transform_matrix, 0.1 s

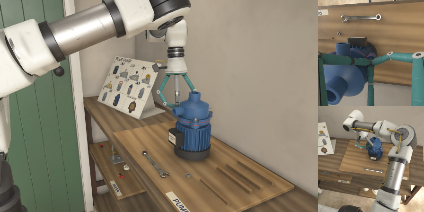R 593 4 147, -3 -16 -99, 46 88 -15, 7, tips 0 -10 165, 8 5 166, -9 5 167. Camera 176 -742 460, 40 86 -31, 91 -42 1
matrix: -0.889 0.457 -0.029 0.593 0.456 0.876 -0.158 0.004 -0.047 -0.154 -0.987 0.147; gripper: 0.007; thumb: 0.000 -0.010 0.165; index: 0.008 0.005 0.166; middle: -0.009 0.005 0.167

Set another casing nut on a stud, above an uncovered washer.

matrix: -0.889 0.457 -0.030 0.593 0.456 0.876 -0.158 0.003 -0.046 -0.154 -0.987 0.146; gripper: 0.021; thumb: 0.000 -0.018 0.167; index: 0.015 0.009 0.167; middle: -0.015 0.009 0.168
